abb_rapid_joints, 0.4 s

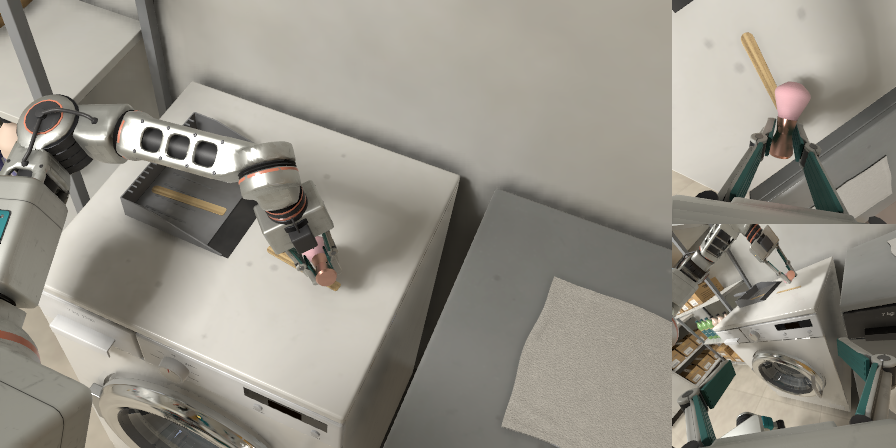R joints 48 45 -21 143 -114 67 -15, 470 -61 916, 22 93 -31, 92 -30 -24, 144. L joints -41 120 79 104 -114 97 104, 670 359 911, 30 -7 -95, 95 0 30, 27. Torso joints 125. Camera 413 -299 1952, 24 56 -79, 94 -35 3
T_ROB_R: MoveAbsJ [48.2,44.5,-20.7,143.4,-114.4,66.9,-15.1], vmax, fine, tool0;
T_ROB_R: g_MoveTo 143.9;
T_ROB_L: MoveAbsJ [-41.3,120.4,78.9,103.7,-114.4,97.1,103.7], vmax, fine, tool0;
T_ROB_L: g_MoveTo 26.9;
Set_torso [125.1];

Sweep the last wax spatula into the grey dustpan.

T_ROB_R: MoveAbsJ [48.3,44.6,-20.5,143.6,-114.4,66.9,-14.9], vmax, fine, tool0;
T_ROB_R: g_MoveTo 144.0;
T_ROB_L: MoveAbsJ [-50.6,117.5,87.3,101.5,-102.8,75.6,141.8], vmax, fine, tool0;
T_ROB_L: g_MoveTo 0.0;
